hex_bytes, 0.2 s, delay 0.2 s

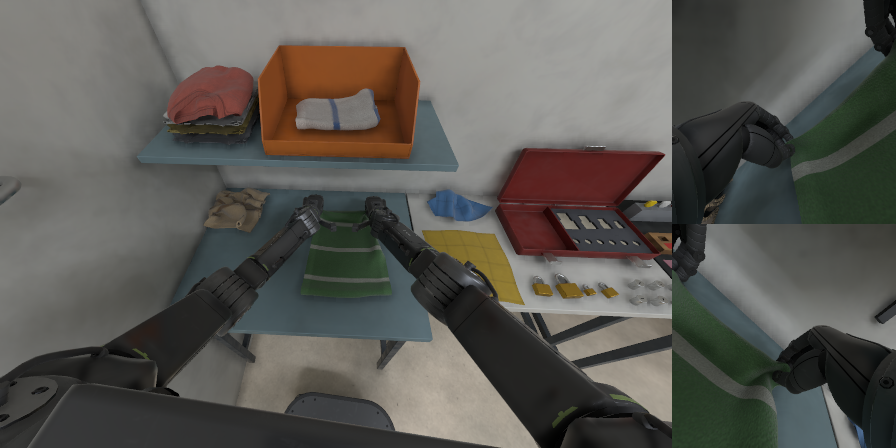R 115 642 581, -2 91 41, -3 -41 91, 4, tips 13 33 103, 18 50 105, 4 49 105, -11 46 103, -23 47 92. L -59 641 588, 4 91 41, -9 41 -91, 0, tips 14 -36 102, 18 -50 105, 4 -48 105, -10 -44 102, -23 -45 92. Base. Head 7 50. Camera 1455, 0 77 63, 100 0 0

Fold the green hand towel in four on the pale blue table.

800800800800800800D4A7EF75B82980386380F80083A8077FF8488037FF848800800800800800800800D9E7F289F82D80379A8197F37B38138007BF7FF8007D2800800800800800800
